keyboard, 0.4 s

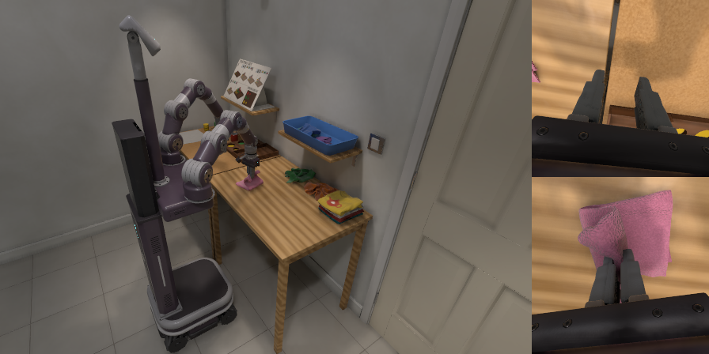R -70 878 1523, 0 100 1, -77 0 64, 9. L -259 800 1719, 0 100 -1, -54 1 84, 39. Base. Camera 951, 1 50 86, 100 -2 0

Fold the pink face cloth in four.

R> a2 f2 w1 x4
